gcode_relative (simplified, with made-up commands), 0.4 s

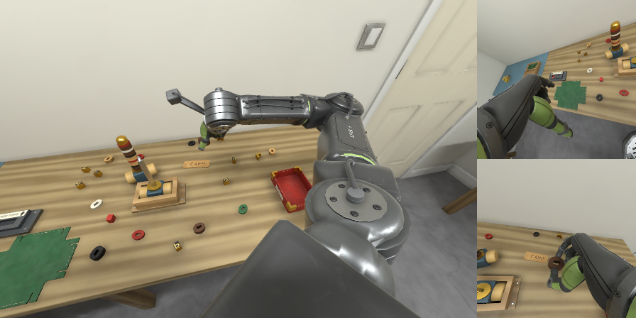R 449 -307 196, 31 22 -92, 57 -82 0, 15, tips 17 24 107, 19 62 108, 6 45 63, -10 42 56, -22 42 51. L 427 174 320, 0 0 -100, -100 0 0, 72, tips 15 12 123, 15 -106 124, 6 -44 74, -10 -40 66, -21 -39 59. Base. Head -48 45. Camera 77 -61 555, 47 -52 -71, -74 -68 0

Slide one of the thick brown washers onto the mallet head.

T1 G91 G1 X23.3 Y88.3 Z15.4 A-0.1 B0.0 C6.0 S0.0
T2 G91 G1 X-0.1 Y0.4 Z-0.1 A0.0 B0.0 C0.0 S71.5
